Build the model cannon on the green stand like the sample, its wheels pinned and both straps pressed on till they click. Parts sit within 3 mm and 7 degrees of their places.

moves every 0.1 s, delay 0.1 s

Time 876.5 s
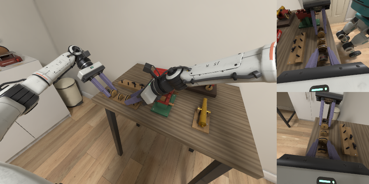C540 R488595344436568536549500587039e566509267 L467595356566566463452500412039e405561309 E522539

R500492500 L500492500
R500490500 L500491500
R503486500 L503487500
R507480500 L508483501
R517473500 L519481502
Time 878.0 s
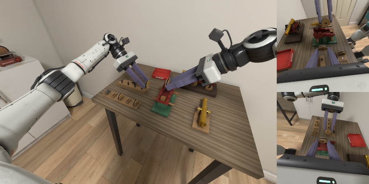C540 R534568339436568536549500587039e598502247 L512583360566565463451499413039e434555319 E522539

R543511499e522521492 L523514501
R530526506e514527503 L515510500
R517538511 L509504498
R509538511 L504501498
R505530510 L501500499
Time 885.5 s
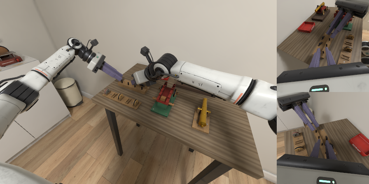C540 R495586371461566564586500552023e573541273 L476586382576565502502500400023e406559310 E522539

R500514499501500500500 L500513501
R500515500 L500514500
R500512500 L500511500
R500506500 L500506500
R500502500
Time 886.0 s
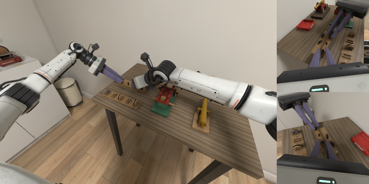C540 R495592371461565565586500552023e573544273 L476592382576565502502500400023e406561309 E522539

hold
R500500500500500500478 L500500500500500500478
hold
hold
hold
hold
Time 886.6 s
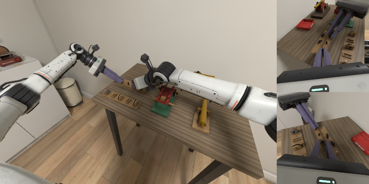C540 R495592371461565565586500552022e573544273 L476592382576565502502500400006e406561309 E522539

hold
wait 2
R500496500 L500496500
R500493500 L500493500
R500490500 L500490500
R501488500 L500488500
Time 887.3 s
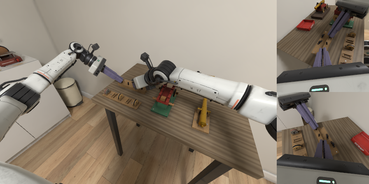C540 R495591371461565565586500552006e573543273 L476591382576565502502500400006e406561309 E522539

R504484498 L502485498500501500500
R508481496500498500500 L507482496500503500500
R517478492500495500500 L517478492500506500500
R527475488499492500500 L526477488500509501500
R533472485499491500500 L535481484500511501500
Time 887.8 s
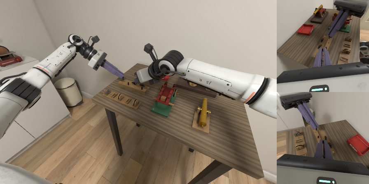C540 R499581369459565564584499554006e578539271 L480582380576565498497500400006e409557311 E522539

R535472483500490500500 L540488481499512500500
R537474482500490500500 L542495480499512499500
R539477482499490500500 L543498480500512499500
R541484481499490500500 L544500480500512500500
R543491480500490501500 L543501480500512500500
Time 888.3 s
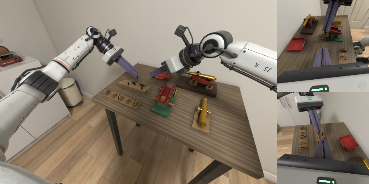C540 R519567360449565555573499568006e596537262 L501576370573565481475499403006e423554317 E522539

R545495479500490501500 L542501480500511500500
R544499480499490500500 L540501482500510500500
R538509482499489500500 L533501485501509500500
R530522485499488500500 L526502488501507500500
R517529491500490500500 L516504493500504500500
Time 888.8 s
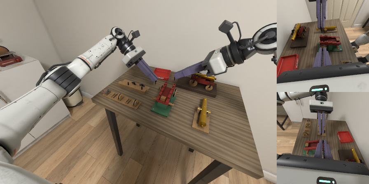C540 R542565349438565545558500581006e609542251 L523576360567566466456499410006e441552320 E522539

R505529497500494500500 L507506497
R499523500500497500500
R498514500 L500502500
R500506500500500499500 L500500500
hold
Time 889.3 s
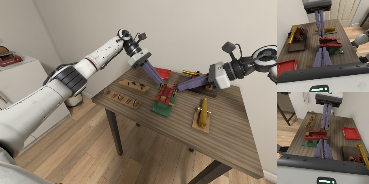C540 R546578346434565537549500587006e610550250 L528578357566566464452499412006e445552320 E522539

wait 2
R500500500
hold
L500500500500501500500
hold
L500500500500500500500
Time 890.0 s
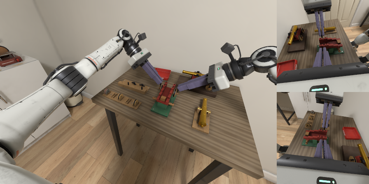C540 R546578347434565537549500587006e610550250 L527578358566566463452499412006e445552320 E522539

hold
hold
R500501500 L500501499
R500502500 L500502498
R500503501 L500503499
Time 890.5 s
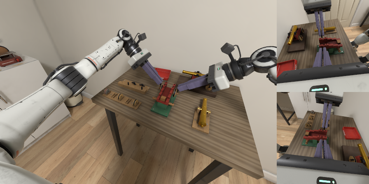C540 R546578347434565537549500587006e610550250 L527578357566566463452499412006e445552320 E522539

R500503501 L500503500
R500504500 L500503500
R500503500 L500503500
R500502500 L500502500500501500500
hold
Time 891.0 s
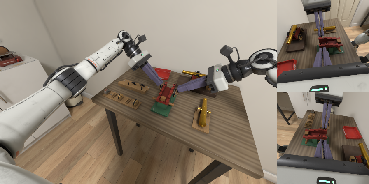C540 R546580347434565538549500587006e610550250 L527580357566566463452500412006e444553320 E522539

hold
hold
R500504500 L500504500
R500508500e500501501 L500508500
R500507500 L500507500
hold
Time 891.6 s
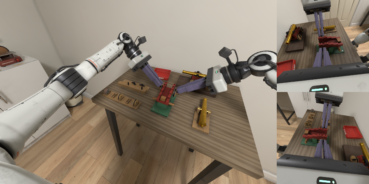C540 R546582347434565537549500587006e610551250 L528582357566565463451500413006e445554320 E522539

hold
hold
R500500500500499500514 L500500500500500500514
hold
hold
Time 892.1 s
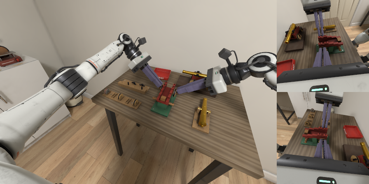C540 R546582347434565537549500587006e610551250 L527582357566565463451500413006e445554320 E522539

hold
hold
hold
hold
hold
R504494497 L494495503
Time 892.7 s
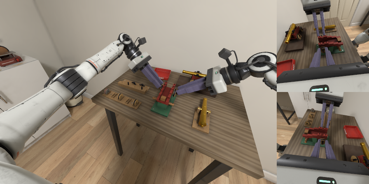C540 R546582347434565537548500587020e610551250 L527582357566565463451500413020e444554320 E522539

R506486494499500500525 L486491505500500500525
R496477494499500498500 L475492501501500502500
R480473496499500497500 L465498496502500503500
R467476495498500496500 L457501494503500504500
R460482495497500496500 L454503493502500505500
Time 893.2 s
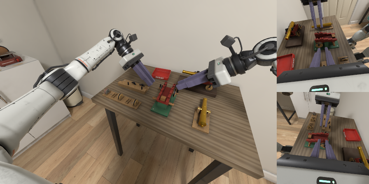C540 R542572344436568536549500587032e610546250 L515580357564569465452500413023e436554320 E522539

R456492495497500496500 L454504492502500505500
R454502495498500496500 L454508492502500505500
R454511494498500496500 L454510493502500505500
R456516494498500496500 L456511493502501505500
R460523495498500496500 L460511493502501505500
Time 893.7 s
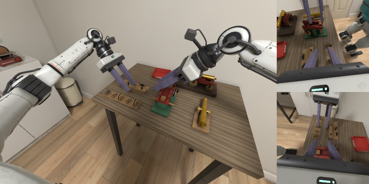C540 R517572341442574532549500587045e601539259 L489583353557576469452500412045e415556314 E522539

R463528496498500496500e478498514 L467510495502500504500
R468528496498500497500e479501513 L478509497
R474523497499500497500 L487508498500501501500
R483518498499500498500 L495504499500501501500
R491514498
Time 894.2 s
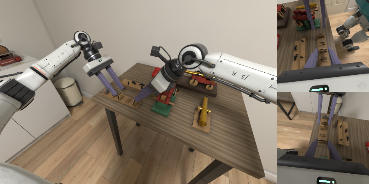C540 R500585339447579530549500587045e589538266 L476588351553579471452500413045e404557309 E522539

R497507499 L500500500
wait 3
R500500500
hold
hold
R500507500 L500508500
R499515500 L500515500
